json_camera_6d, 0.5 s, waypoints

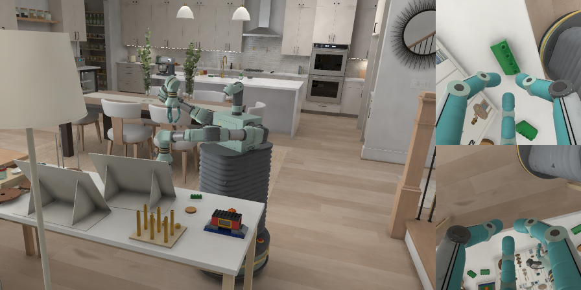R -290 -157 2135, -5 95 29, 44 28 -85, 18, tips 0 -17 147, 15 8 147, -15 8 147. L -306 184 1920, -5 95 30, 17 -28 94, 23, tips 0 19 147, 17 -10 147, -17 -10 147. Base. Camera 833, 5 -95 -29
{"right": {"position": [-0.290, -0.157, 2.135], "rotation": [0.898, -0.087, 0.431, 0.437, 0.284, -0.854], "gripper": 0.018, "thumb": [0.000, -0.017, 0.147], "index": [0.015, 0.008, 0.147], "middle": [-0.015, 0.008, 0.147]}, "left": {"position": [-0.306, 0.184, 1.920], "rotation": [-0.985, -0.092, 0.146, 0.166, -0.284, 0.944], "gripper": 0.023, "thumb": [0.000, 0.019, 0.147], "index": [0.017, -0.010, 0.147], "middle": [-0.017, -0.010, 0.147]}, "base": [0.000, 0.000, 0.000]}

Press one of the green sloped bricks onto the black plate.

{"right": {"position": [-0.290, -0.157, 2.134], "rotation": [0.898, -0.087, 0.431, 0.437, 0.285, -0.853], "gripper": 0.018, "thumb": [0.000, -0.017, 0.147], "index": [0.015, 0.008, 0.147], "middle": [-0.015, 0.008, 0.147]}, "left": {"position": [-0.320, 0.194, 1.934], "rotation": [-0.967, -0.119, 0.223, 0.248, -0.270, 0.931], "gripper": 0.024, "thumb": [0.000, 0.020, 0.147], "index": [0.017, -0.010, 0.147], "middle": [-0.018, -0.010, 0.147]}, "base": [0.000, 0.000, -0.001]}
